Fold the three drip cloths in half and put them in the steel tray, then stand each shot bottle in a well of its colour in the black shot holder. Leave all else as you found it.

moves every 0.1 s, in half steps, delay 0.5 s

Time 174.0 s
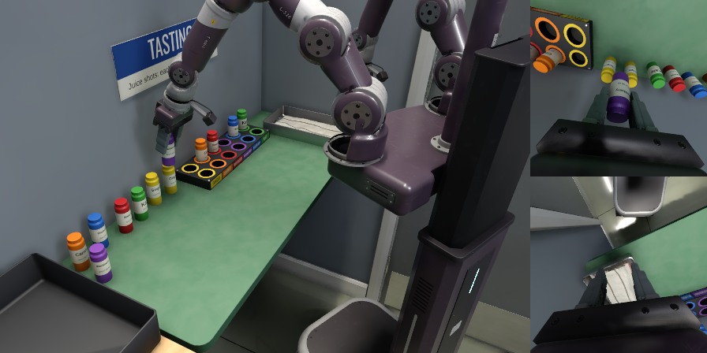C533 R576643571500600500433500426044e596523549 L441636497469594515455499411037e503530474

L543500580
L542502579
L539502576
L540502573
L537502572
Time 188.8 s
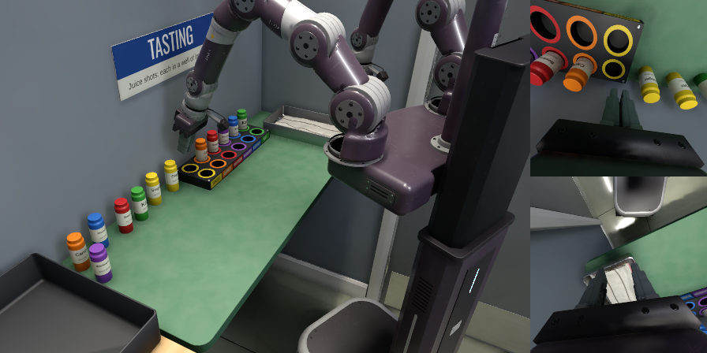C533 R576643571500600500433500426044e596523549 L445653521470594516455500411007e498543491

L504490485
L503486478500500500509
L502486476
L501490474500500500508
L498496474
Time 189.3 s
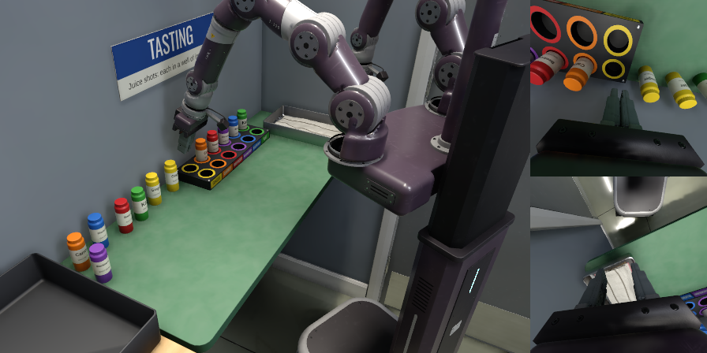C533 R576643571500600500433500426044e596523549 L445652521470594516455500411018e499543491

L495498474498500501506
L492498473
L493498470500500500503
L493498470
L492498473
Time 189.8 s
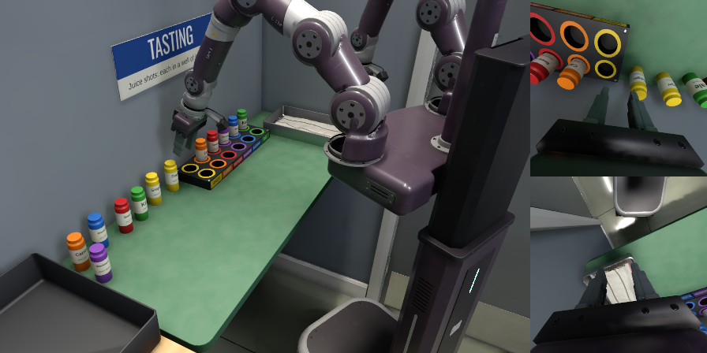C533 R576643571500600500433500426044e596523549 L445650515470594516454500411035e499540487

L493498480
L495500486
hold
hold
hold
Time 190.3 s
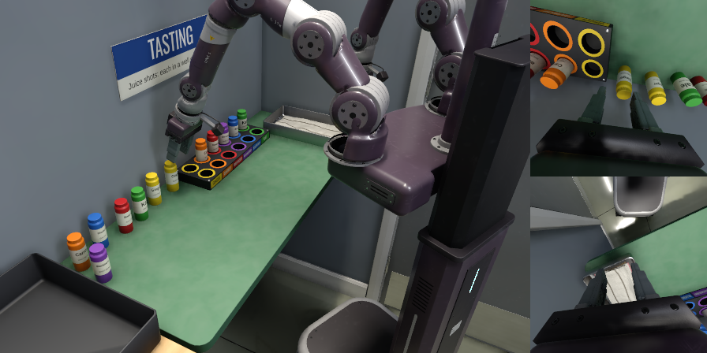C533 R576643571500600500433500426044e596523549 L443650508470594516454500411044e498539483

L502500499
L500504500
L498510501
L497514502
L497518502
L495520504500500503500
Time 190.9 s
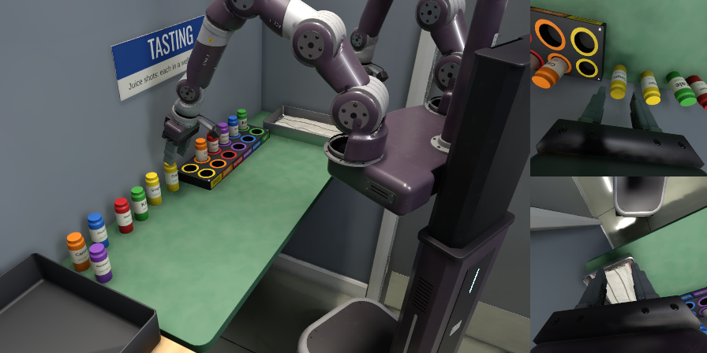C533 R576643571500600500433500426044e596523549 L442650506470594516454500411044e497540481

L495520504
L495518504
L495520504
L494520502
L496522501
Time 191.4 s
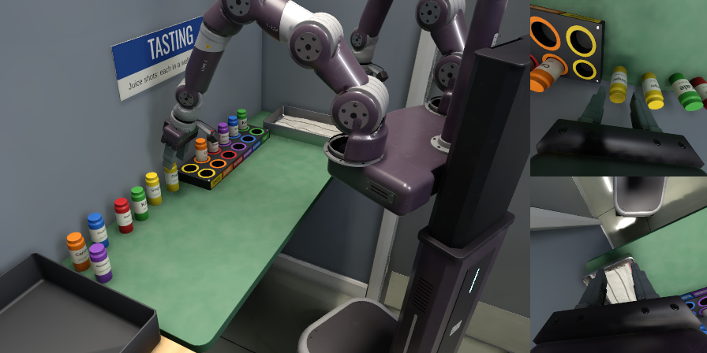C533 R576643571500600500433500426044e596523549 L440655506470594516454500411044e495543482

L494520502
L495518504
L497516502
L498512501
L500506500
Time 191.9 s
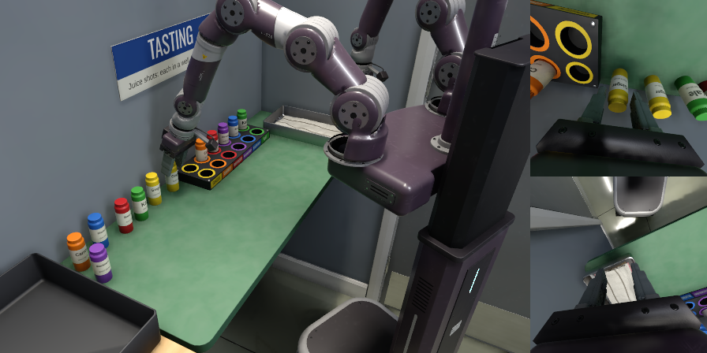C533 R576643571500600500433500426044e596523549 L438661507469594515454500411044e491548484

hold
hold
hold
L502498499500500500495
hold
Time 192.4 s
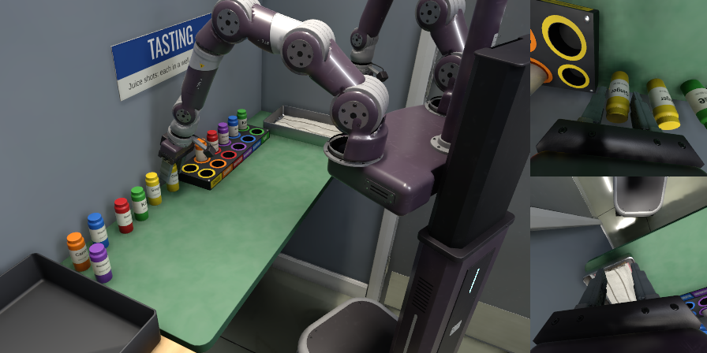C533 R576643571500600500433500426044e596523549 L437666508469594516454500411044e489553485

L502498499500500500495
hold
L503496500500500500495
hold
hold
hold
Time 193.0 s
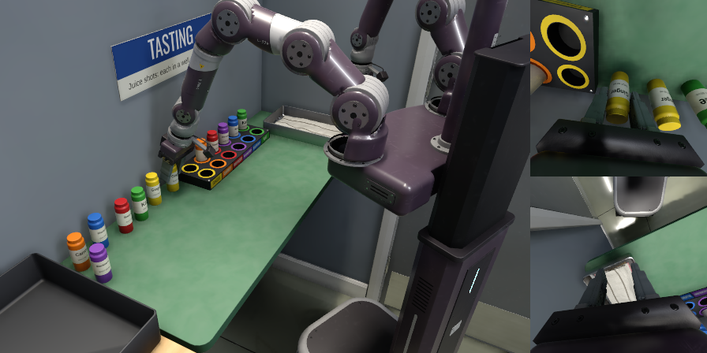C533 R576643571500600500433500426044e596523549 L436666508469594516454500411039e489553485

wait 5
L502496499
L502492499
L503492498
L503490498
L502488499
L503486500
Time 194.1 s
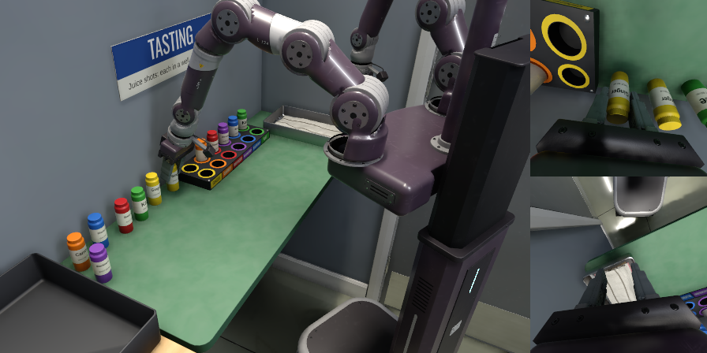C533 R576643571500600500433500426044e596523549 L436666508469594515454500411036e489553485

L503482500
L504474499
L504466499
L505464504502498499500
L509470508
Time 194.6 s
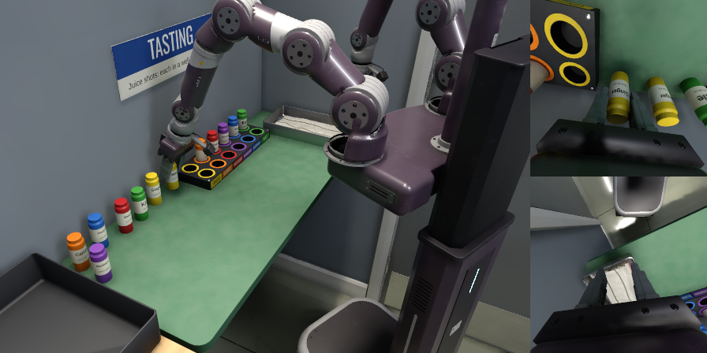C533 R576643571500600500433500426044e596523549 L436664508469594515454500411036e489552485

L516474521500500500500
L520476533
L523484538
L526492538
L526498538
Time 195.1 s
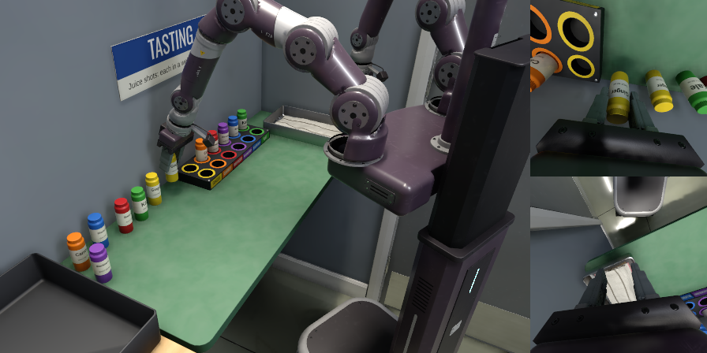C533 R576643571500600500433500426044e596523549 L437657509470594516455500411036e492547484

L525504536
L520510530
L517512522
L512512516
L508508507
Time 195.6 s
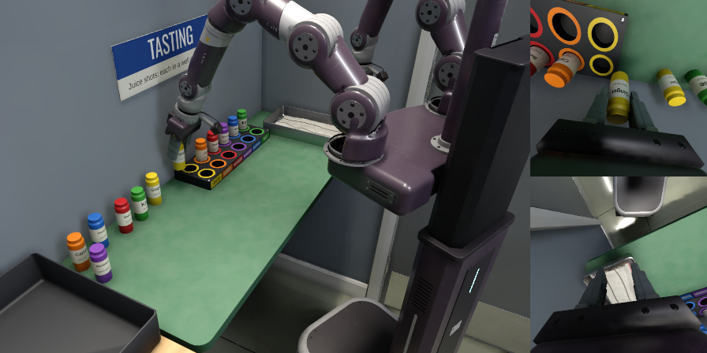C533 R576643571500600500433500426044e596523549 L442653517469594515455499411036e497543488

L504504502
hold
hold
hold
L503498500502502499500
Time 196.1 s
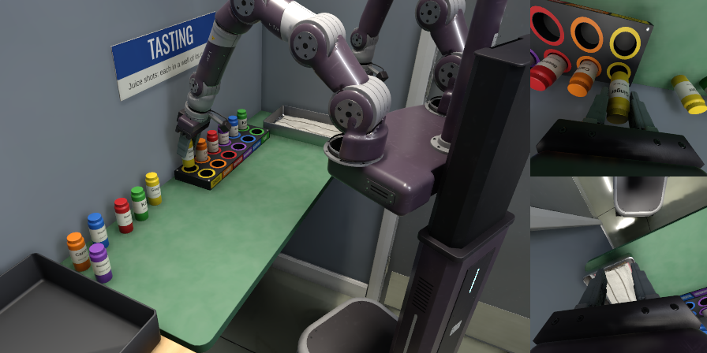C533 R576643571500600500433500426044e596523549 L446656524469594515455499411036e498546494

L504500499
L503504498
L503508498
L503510500
L503510500
